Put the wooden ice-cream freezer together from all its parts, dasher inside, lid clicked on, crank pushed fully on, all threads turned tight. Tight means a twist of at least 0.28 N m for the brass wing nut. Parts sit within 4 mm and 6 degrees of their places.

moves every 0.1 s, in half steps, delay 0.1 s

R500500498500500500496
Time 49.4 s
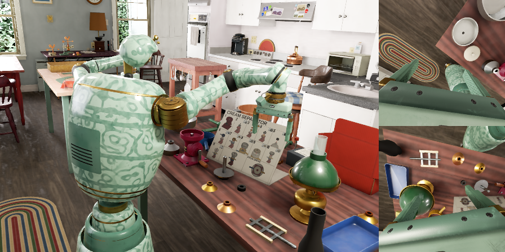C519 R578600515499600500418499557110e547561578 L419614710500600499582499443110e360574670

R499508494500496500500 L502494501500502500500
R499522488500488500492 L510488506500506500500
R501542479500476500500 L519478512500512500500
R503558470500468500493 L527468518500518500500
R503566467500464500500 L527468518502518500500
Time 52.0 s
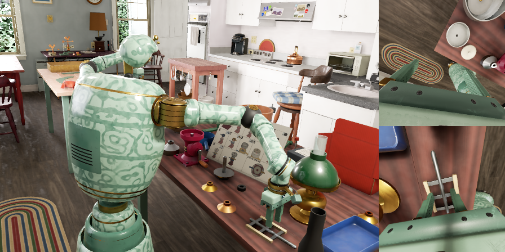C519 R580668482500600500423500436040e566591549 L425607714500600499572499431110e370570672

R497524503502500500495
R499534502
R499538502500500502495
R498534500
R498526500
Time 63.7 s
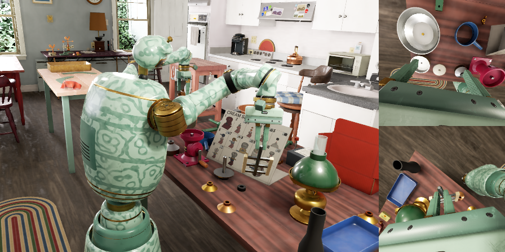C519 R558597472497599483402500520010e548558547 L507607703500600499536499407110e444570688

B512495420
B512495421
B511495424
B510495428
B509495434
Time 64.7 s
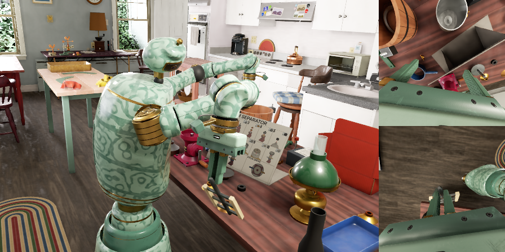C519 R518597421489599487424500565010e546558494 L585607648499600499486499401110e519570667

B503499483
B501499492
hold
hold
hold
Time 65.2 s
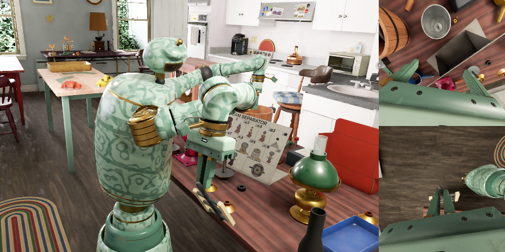C519 R513597418489599487427500568010e545558491 L589607642499600499482499402110e524570665

hold
hold
hold
L514500497500504500500
L533502490500510500492
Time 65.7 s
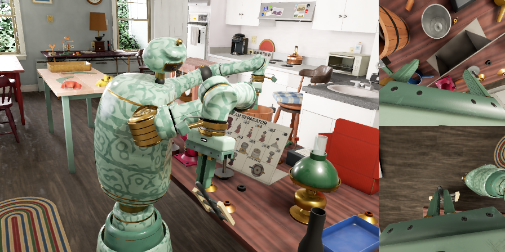C519 R513597418489599487427500568010e545558491 L590607642499600499482499402110e525570664

L560512482500518500500
L577524478501526498475
L574552481501534498500
L556576485502536500473
L533592492501532498500
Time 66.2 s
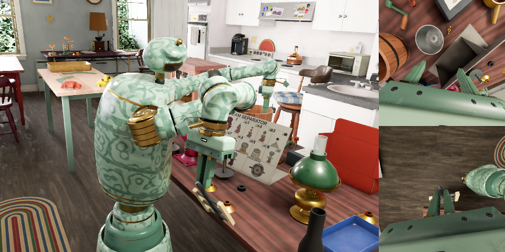C519 R514597418489599487427500568010e545558491 L606616637499600499460499408062e538576650

L514594497501528498489
L502574501501520498500
L500546500500512498500
L500522500500506498500
hold
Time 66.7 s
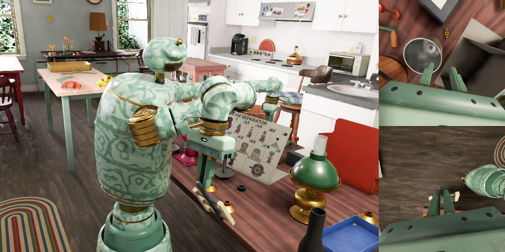C519 R514597418489599487427500568010e545558491 L609635637500600500443500418040e539586650

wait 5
L498498500
hold
hold
L498514500
L499530502498502500496
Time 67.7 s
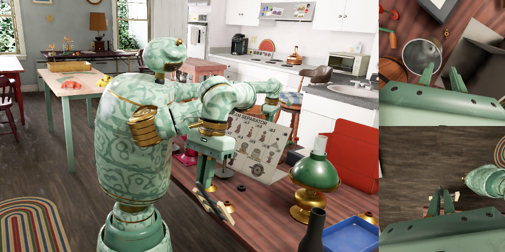C519 R514597418489599487427500568010e545558491 L609636637500600500443500418040e538587650

L499544502
L499550504500500502494
L499546502
L500534500
L500516500
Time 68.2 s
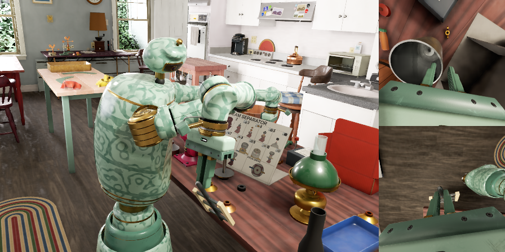C519 R514597418489599487427500568010e545558491 L609648638499600500443499418030e538592650

hold
hold
L498498500500500498470
hold
hold
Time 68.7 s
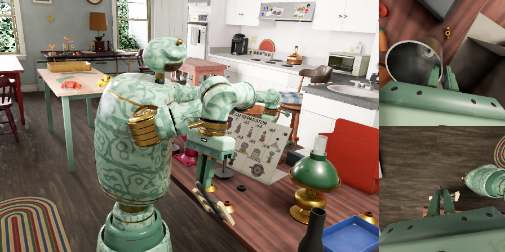C519 R514597418489599487427500568010e545558491 L609648638500600500443500418003e538593650

hold
L500496498
L500482498
L498460499
L494430493500502500500
L492404483
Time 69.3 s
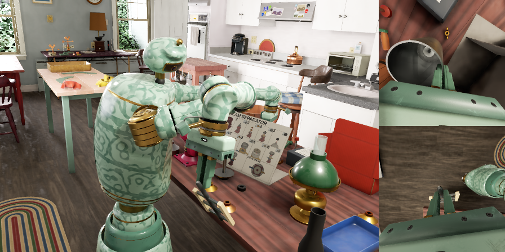C519 R514597418489599487427500568010e545558491 L609640637499600499442499418003e538589650

L492392475
L492388473502502500500
L490388474502504500500
L489388472
L491388471500504498500
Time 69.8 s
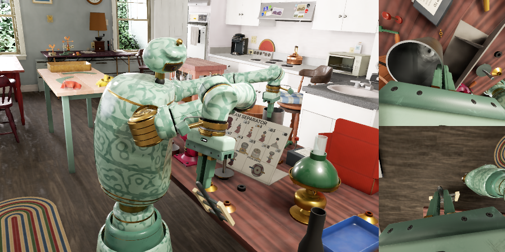C519 R514597418489599487427500568010e545558491 L607612630499600500441499419003e539574648

L491388471
L489390472500502500500
L490396474502502500500
L494420481
L495448487
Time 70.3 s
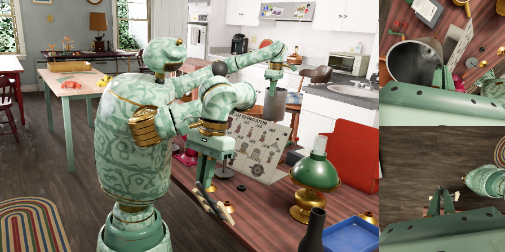C519 R513597418489599487427500568010e545558491 L605585623499600500439499421003e540557638

L497476495500502500500
hold
hold
hold
L498496500
B499501499
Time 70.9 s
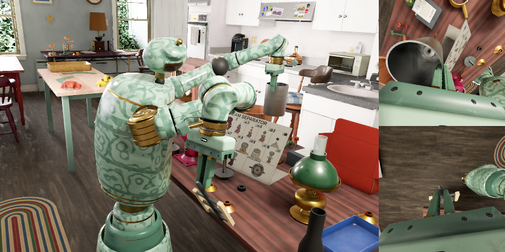C519 R514597418489599487427500568010e545558491 L605582622499600500439499421003e540555636

B497503499
B494506498
B492509497
B490511495
L498498500 B488513494
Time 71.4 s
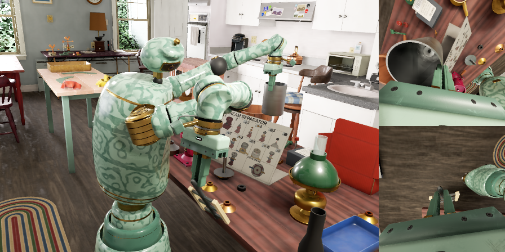C519 R509597421488599487427500569010e541558494 L602582625499600500438499422003e538555639

B486516494
L498498500501500498500 B484518493
B481520492
B479523491
B477525490
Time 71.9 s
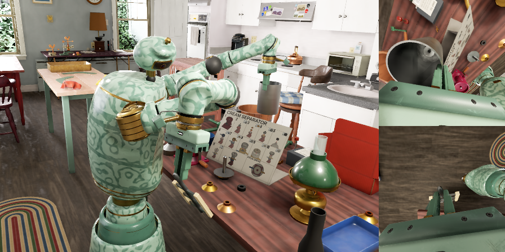C519 R497597430488599488429500571010e530558501 L596582630500600500436500424003e531555647

B475527489
B474529489
B473531488
B471532487
B469534486
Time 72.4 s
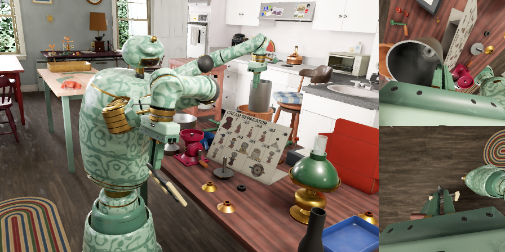C519 R478597444488599488432500574010e514558514 L586582640500600500432500426003e522555660

B467536486
B466538485
B465539484
B464540484
B463541484
